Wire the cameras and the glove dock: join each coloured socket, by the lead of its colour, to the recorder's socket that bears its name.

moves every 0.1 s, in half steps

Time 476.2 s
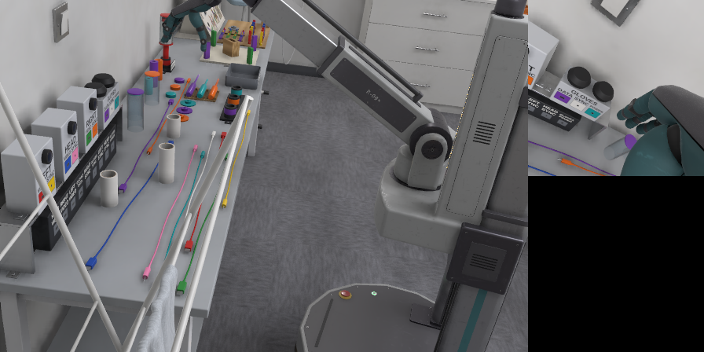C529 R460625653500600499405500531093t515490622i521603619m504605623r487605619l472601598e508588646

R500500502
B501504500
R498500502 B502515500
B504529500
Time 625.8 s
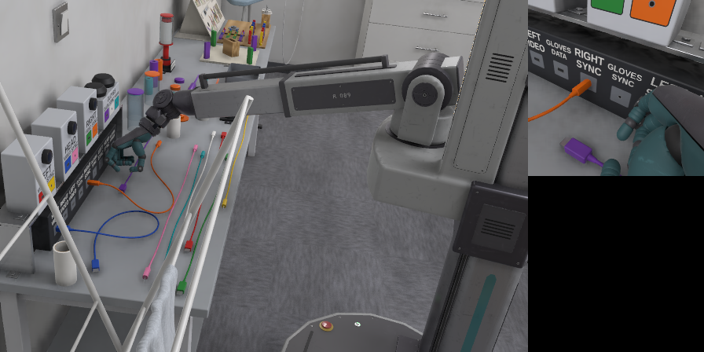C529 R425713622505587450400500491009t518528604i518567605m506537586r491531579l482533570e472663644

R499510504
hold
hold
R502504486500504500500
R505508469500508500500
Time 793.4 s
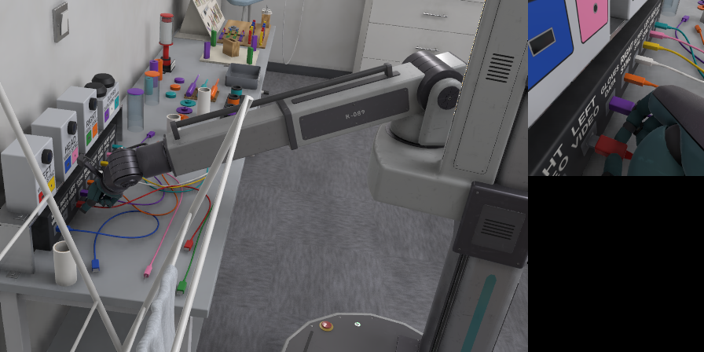C529 R410711573445583489502515599000t517535605i519559604m507533570r492529564l483531556e463660556

hold
hold
hold
hold
R502500502
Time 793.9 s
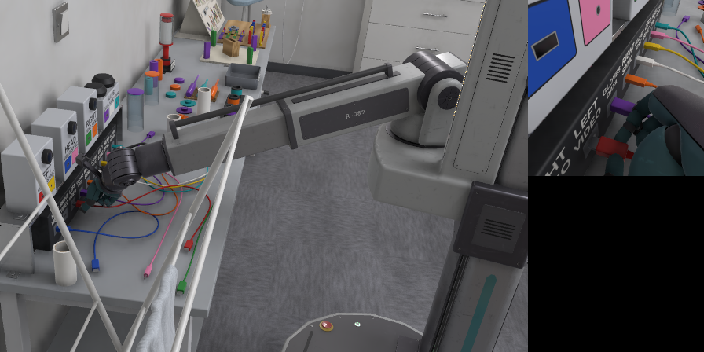C529 R409711573445583489503515599000t516535604i519559604m507533570r492529564l483531556e462660556

R508500501
R508500501
R504500501
hold
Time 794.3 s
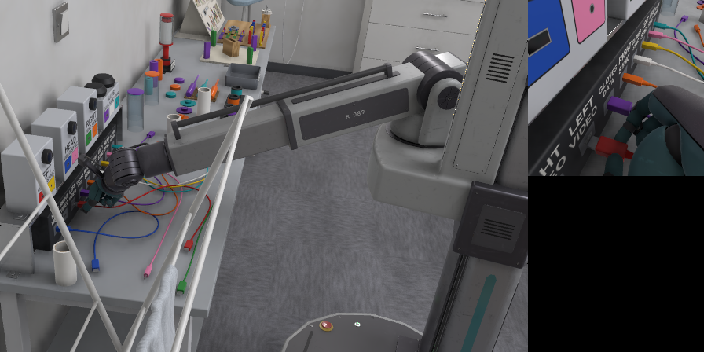C529 R410711573445583489503515599000t516535605i519559604m507533570r492529564l483531556e464660556

hold
R500498502500506500500
R498496500500510498500
R496496501500510498500
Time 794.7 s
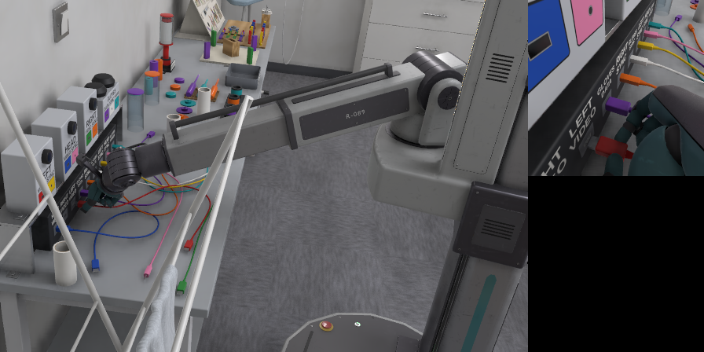C529 R410711573445583491507515599000t516535605i519559604m507533570r492529564l483531556e463660555

R494498501
R492498501
R490500502
hold
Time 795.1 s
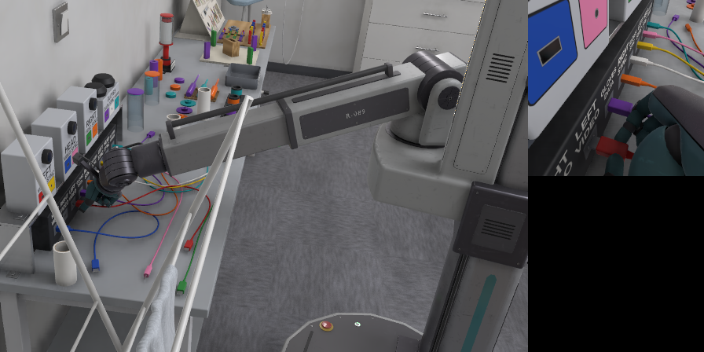C529 R409711573445583492509515598000t516535604i519559604m507533570r492529564l483531556e461660555

R494500503
hold
hold
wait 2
R492500501
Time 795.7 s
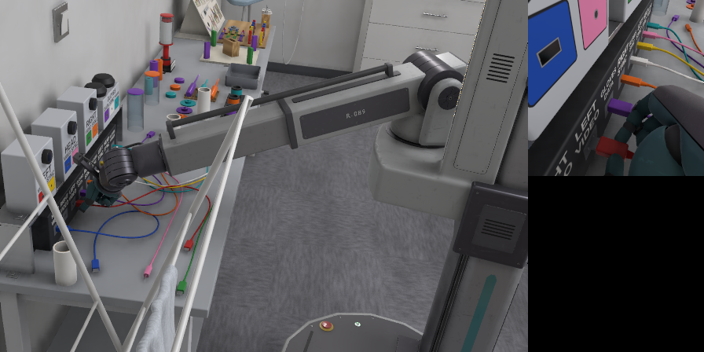C529 R409710573445583492509515598000t516535604i519559604m507533570r492529564l483531556e461660555

R490500502500500500500
hold
hold
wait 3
R496502503
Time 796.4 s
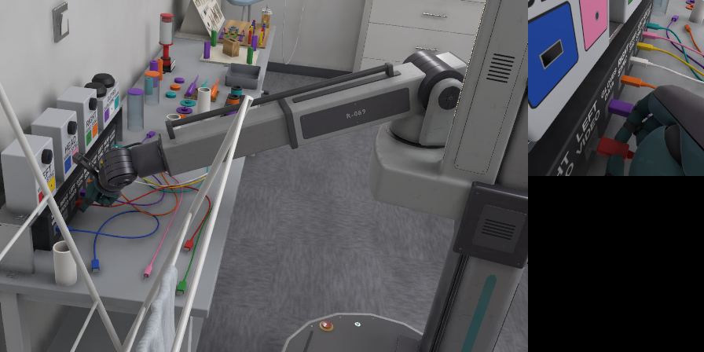C529 R409710573445583493509515598000t515535604i519559604m507533570r492529564l483531556e460660554

R500502502
R504502501
R506502501
R506500501
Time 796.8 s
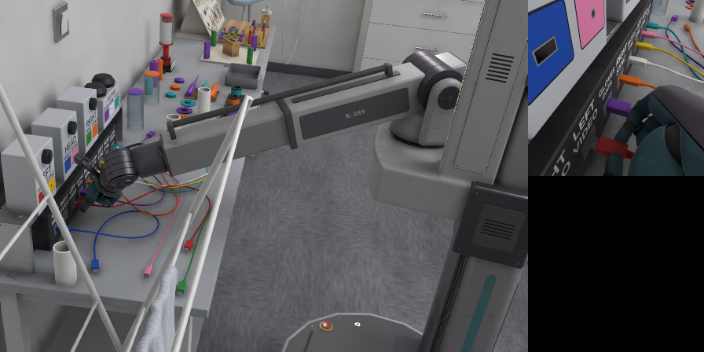C529 R410711573445583492509515598000t516535605i519559604m507533570r492529564l483531556e461660555

hold
hold
hold
R498504502500502500500
R497508505
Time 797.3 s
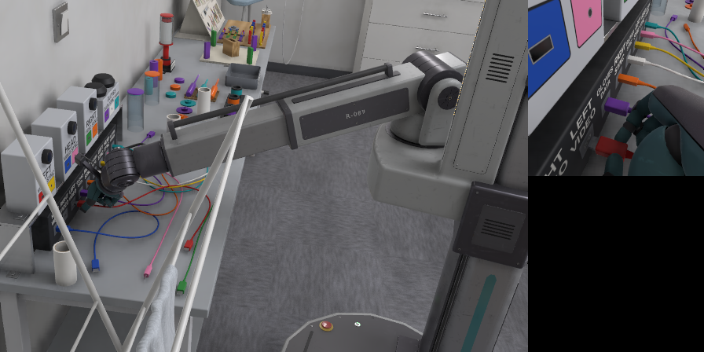C529 R410711573445583492509515598000t516535605i519559604m507533570r492529564l483531556e462660554

R495506505
R494502503
R492500503
R492500503
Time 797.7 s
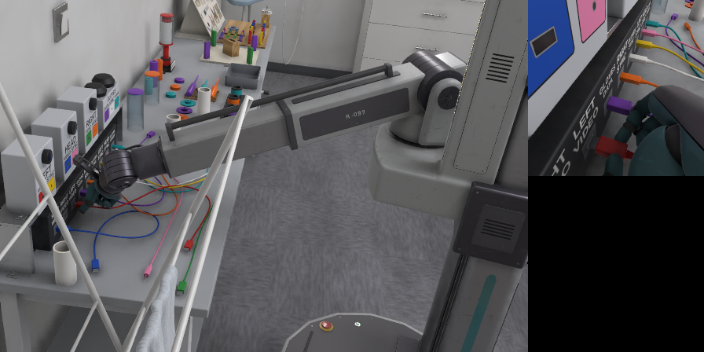C529 R409712573445583493510515598000t516535604i519559604m507533570r492529564l483531556e460661555

hold
R494500501
hold
hold
R494500503494500501500t505524483i505478483
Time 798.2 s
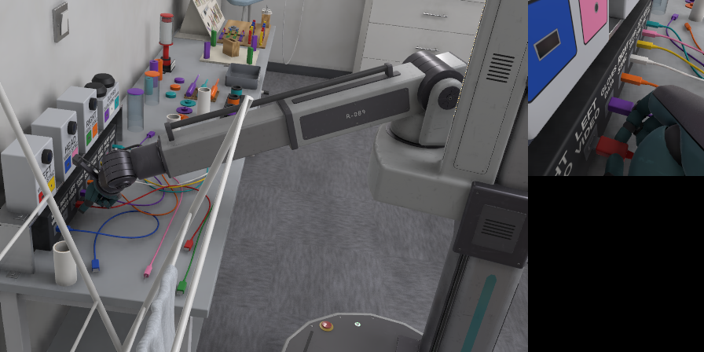C529 R409712573445583493510515598000t516535604i519559604m507533570r492529564l483531556e460661555

R494500503490498502500t506529477i507474476
R490500504t506530475i507473475
R486502502496498501500
hold
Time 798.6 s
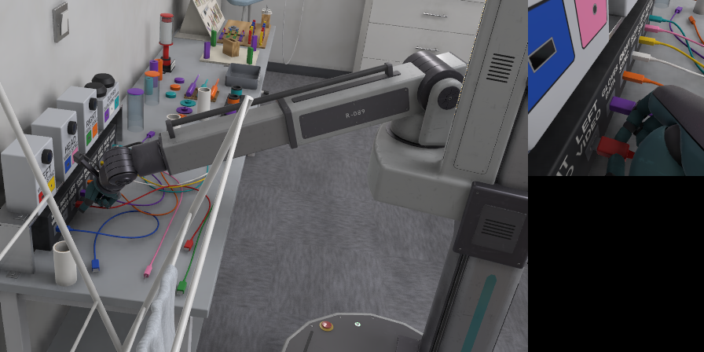C529 R408712573444582489509520598000t515536604i519560604m507533570r492529564l483531556e460660556

Ri507473474
hold
hold
hold
hold
